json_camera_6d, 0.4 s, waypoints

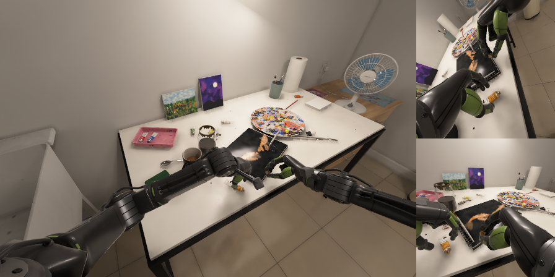R 231 126 640, -58 44 69, 10 -80 59, 7, tips 15 36 125, 24 59 126, 6 57 125, -10 41 59, -22 41 53. L 116 163 640, 0 75 66, -63 51 -58, 38, tips 15 -20 124, 24 -73 125, 6 -74 126, -10 -40 66, -21 -39 59. Camera 589, 0 -76 -65
{"right": {"position": [0.231, 0.126, 0.640], "rotation": [-0.807, -0.416, -0.419, 0.103, -0.798, 0.594], "gripper": 0.007, "thumb": [0.015, 0.036, 0.125], "index": [0.024, 0.059, 0.126], "middle": [0.006, 0.057, 0.125], "ring": [-0.010, 0.041, 0.059], "little": [-0.022, 0.041, 0.053]}, "left": {"position": [0.116, 0.163, 0.640], "rotation": [0.774, 0.413, -0.480, -0.633, 0.510, -0.582], "gripper": 0.038, "thumb": [0.015, -0.020, 0.124], "index": [0.024, -0.073, 0.125], "middle": [0.006, -0.074, 0.126], "ring": [-0.010, -0.040, 0.066], "little": [-0.021, -0.039, 0.059]}}

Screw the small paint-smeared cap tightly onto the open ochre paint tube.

{"right": {"position": [0.231, 0.126, 0.640], "rotation": [-0.807, -0.417, -0.418, 0.104, -0.798, 0.594], "gripper": 0.000, "thumb": [0.016, 0.042, 0.123], "index": [0.023, 0.055, 0.125], "middle": [0.006, 0.055, 0.124], "ring": [-0.010, 0.041, 0.059], "little": [-0.022, 0.041, 0.053]}, "left": {"position": [0.112, 0.185, 0.659], "rotation": [0.774, 0.412, -0.481, -0.633, 0.510, -0.582], "gripper": 0.038, "thumb": [0.015, -0.020, 0.124], "index": [0.024, -0.073, 0.125], "middle": [0.006, -0.074, 0.126], "ring": [-0.010, -0.040, 0.066], "little": [-0.021, -0.039, 0.059]}}
